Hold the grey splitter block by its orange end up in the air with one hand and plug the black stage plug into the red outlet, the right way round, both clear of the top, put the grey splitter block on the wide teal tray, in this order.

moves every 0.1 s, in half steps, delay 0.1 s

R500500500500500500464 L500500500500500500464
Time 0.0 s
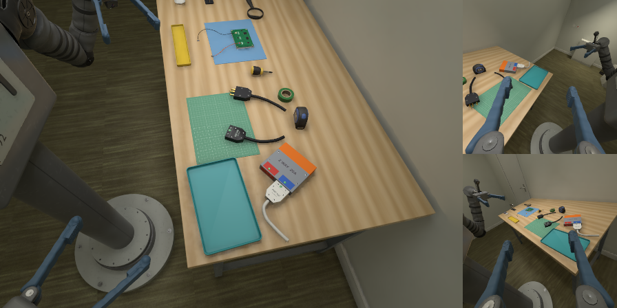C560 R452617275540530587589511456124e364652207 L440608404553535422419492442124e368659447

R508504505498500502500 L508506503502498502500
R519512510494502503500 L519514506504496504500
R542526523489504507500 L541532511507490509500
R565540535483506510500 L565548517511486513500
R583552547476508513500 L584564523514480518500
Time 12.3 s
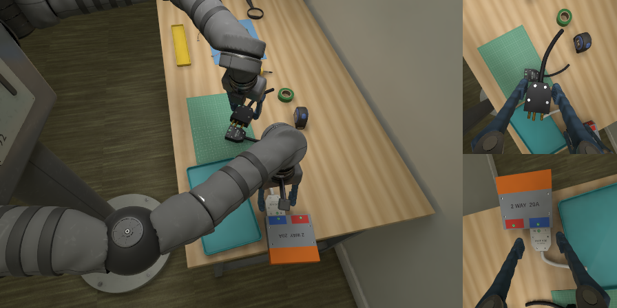C560 R539675312514598486402511483080e465601271 L516646373513596527590500457054e461582424

R480482520515456492500
R478482520517456492500
R480482520515456492500
R480482520515456492500
R480482520515456490500
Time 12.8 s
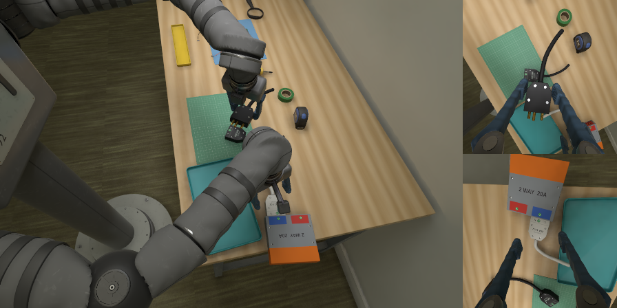C560 R534671316522598502413520455083e464602255 L516646373513596527590500457054e461582424

R478482520515456490500
R478484520515456488500
R479482522514458483500
R481482522512458481500
R481482522510460479500
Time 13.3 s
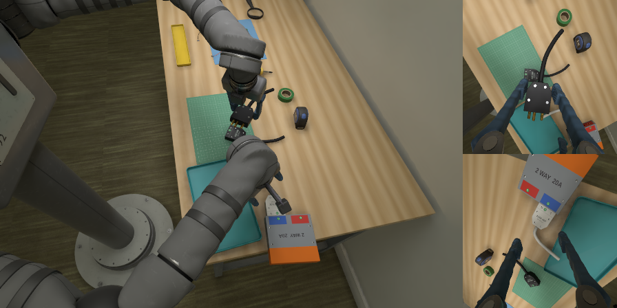C560 R530668321528594519433533433083e461604243 L516646373513596527590500457054e461582424

R481484522511460477500
R479482522511460477500
R479482522511460477500
R479482522511460477500
R479482522511460475500
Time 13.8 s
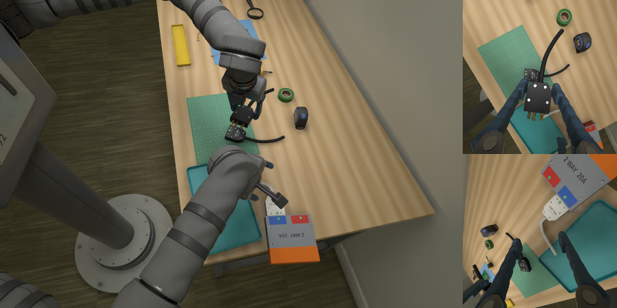C560 R526664325535587535462547421083e457607234 L516646373513596527590500457054e461582424

R481482522511460475500
R481482524509460473500
R481482526509462471500
R481482524507464469500
R481482524508468467500
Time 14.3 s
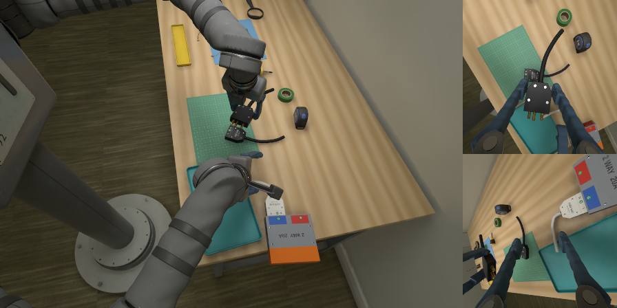C560 R522660330538577551495556418083e452611228 L516646373512596527590500457054e461582424

R483480526506468466500
R483482526506470464500
R483480526506470464500
R481482526506470464500
R481482526508468465500
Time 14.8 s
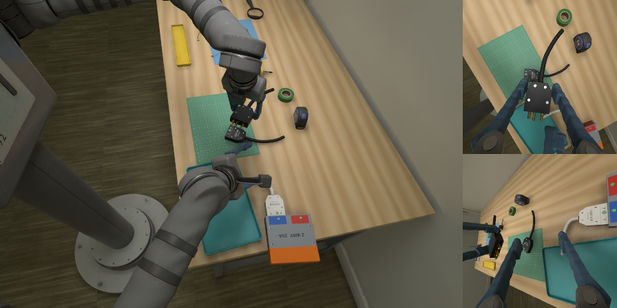C560 R518656336543565563528557422083e448615223 L516646373512596527590500457054e461582424

R481482528506468462500
R481482526506470462500
R483482526506474460500
R481482526506476460500
R483482528507478458500
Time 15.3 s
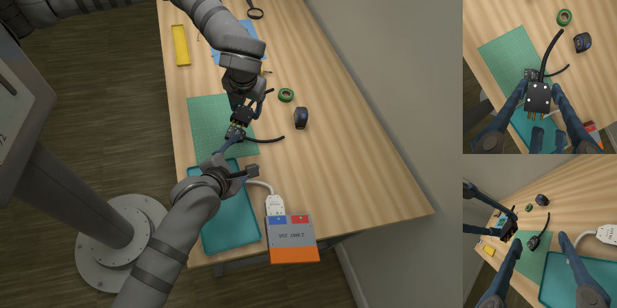C560 R515652341544550574557548434083e445618220 L516646373512596527590500457054e461582424

R483480528505480456500e488520497
R483482528505482456500
R483482528505482456500
R483482528505482456500
R483480528505482454500
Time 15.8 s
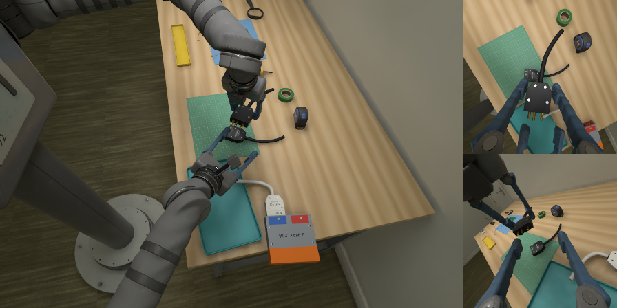C560 R511649347546533582578528445083e442623220 L516646373512596527590500457054e461582424

R483482528505484456500
R483482526507484458500
R485486523506486464500
R488490517503488472500
R493492511502492482500
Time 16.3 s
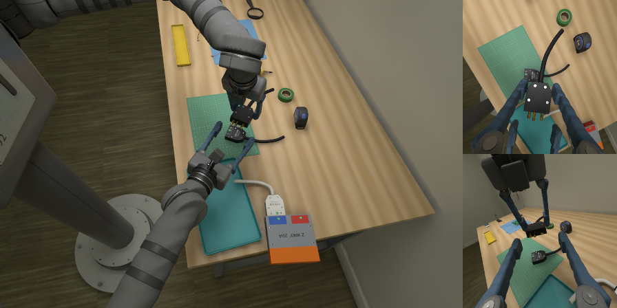C560 R508645352544517588589505455083e440628221 L516646373513596527590500457054e461582424

R497494506501496490500
hold
R500500500
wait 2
R503502508
R508504519
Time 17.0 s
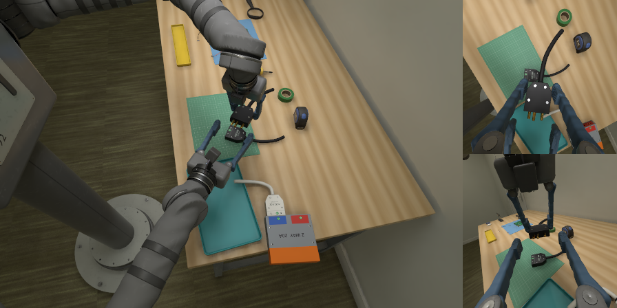C560 R507644353543514589590500457083e440628221 L516646373513596527590500457054e461582424

R514506534500502500500
R521508545
R523508549502502500500
R521508545
R516506534
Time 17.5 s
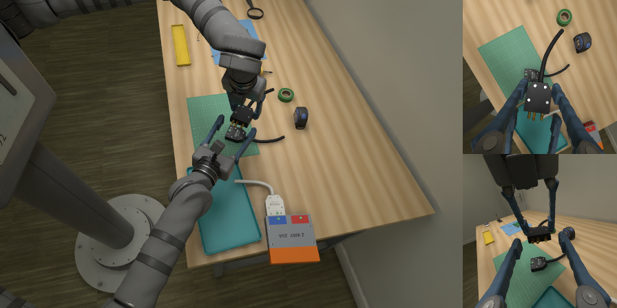C560 R510645360543514589590500457083e443631228 L516646373512596527590500457054e461582424

R510504523
hold
hold
R502500502
R502500500500500500460
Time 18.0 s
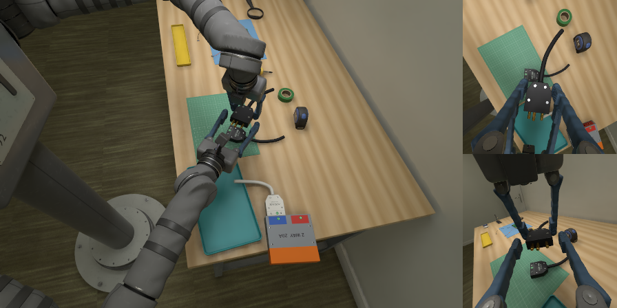C560 R512646365543513589590500456083e445632233 L516646373513596527590500457054e461582424

R502500500500500500460
R500500500500500500460
hold
R500500500500500500460
R500500500500500500460
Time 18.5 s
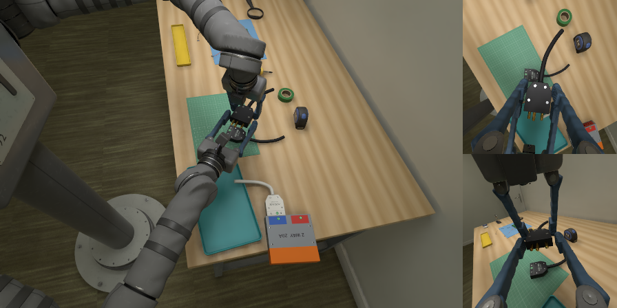C560 R513646365543513589590500456054e445632233 L516646373513596527590500457054e461582424

R500500498500500500490 L500500500500500500540
R500500498500500500490 L498500500500500500540
R500500498500500500490 L498500500500500500540
L500500500500500500540
L500500500500500500536
R500498502
